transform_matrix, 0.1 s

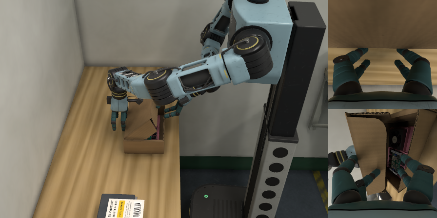R 361 -8 134, 84 9 -54, -53 -5 -84, 90, tips 18 -60 132, 19 47 131, -19 46 131, -19 -12 130. L 525 31 65, 6 1 -100, -10 99 0, 59, tips 18 38 131, 19 -38 130, -19 -37 131, -19 38 131. Base. Camera 207 1138 1045, 10 -77 -63, -99 -12 0
right matrix: 0.105 -0.535 0.838 0.361 -0.994 -0.053 0.091 -0.008 -0.004 -0.843 -0.537 0.134; gripper: 0.090; thumb: 0.018 -0.060 0.132; index: 0.019 0.047 0.131; middle: -0.019 0.046 0.131; ring: -0.019 -0.012 0.130
left matrix: -0.993 -0.104 0.058 0.525 -0.104 0.995 0.005 0.031 -0.058 -0.001 -0.998 0.065; gripper: 0.059; thumb: 0.018 0.038 0.131; index: 0.019 -0.038 0.130; middle: -0.019 -0.037 0.131; ring: -0.019 0.038 0.131
base: 0.000 0.000 0.000

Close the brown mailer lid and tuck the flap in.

right matrix: 0.097 -0.461 0.882 0.364 -0.995 -0.040 0.089 -0.007 -0.006 -0.886 -0.463 0.134; gripper: 0.086; thumb: 0.018 -0.055 0.133; ring: -0.019 -0.011 0.130
left matrix: -0.993 -0.105 0.057 0.524 -0.105 0.994 0.006 0.030 -0.057 0.000 -0.998 0.065; gripper: 0.060; thumb: 0.018 0.037 0.131; index: 0.019 -0.039 0.131; middle: -0.019 -0.038 0.131
